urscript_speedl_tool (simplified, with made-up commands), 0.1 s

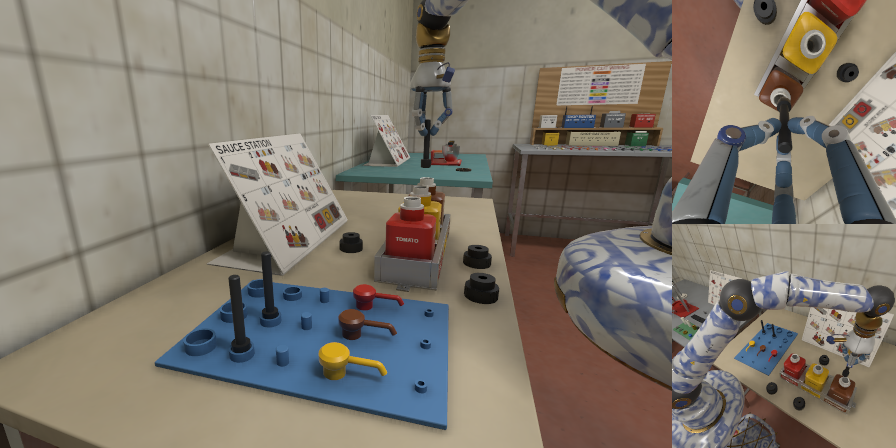R 221 35 906, 0 100 0, -94 0 33, 9, tips 0 -12 147, 12 7 146, -10 6 146. Base. Camera 314, 0 29 96, 100 2 0

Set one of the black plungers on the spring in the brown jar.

speedl(in_tool([-0.015, -0.007, 0.039, 0.00, 0.00, 0.00]), a=5)
rq_move(255)
set_thumb([0.000, 0.000, 0.000])
set_index([0.000, 0.000, 0.000])
set_middle([0.000, 0.000, 0.000])
set_base([0.000, 0.000, 0.00])
